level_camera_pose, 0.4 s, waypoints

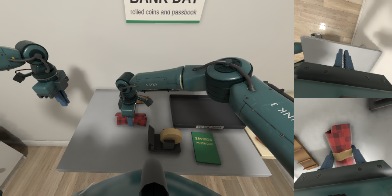R -72 473 358, 0 100 -1, -5 -1 -100, 52. L -339 365 359, 1 100 0, 5 0 100, 6. Base. Camera 1267, 0 69 73, 100 0 0
R482618340500600499495499400052 L415591340501600500505500600006 B500500500

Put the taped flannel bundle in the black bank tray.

R482615340500600500494500400043 L415591340501600499505501600008
